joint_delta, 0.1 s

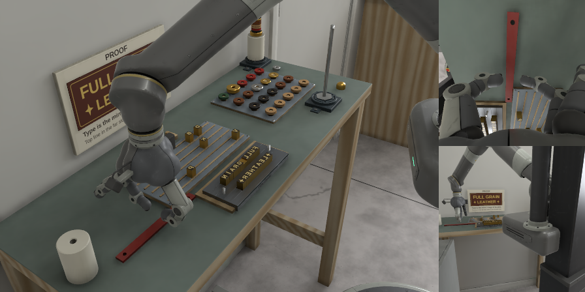R joints -27 43 -5 86 -13 59 26, 635 252 34, 3 -1 -100, 94 -34 3, 31, tips 0 -29 158, 30 124 157, 0 26 160, -30 125 157. Torso joints 803. Base. Camera 333 833 631, 23 -79 -57, -97 -26 -3

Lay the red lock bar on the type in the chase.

R500504501502502492503499t500500500i500500501m500500500r500500500 B500500500
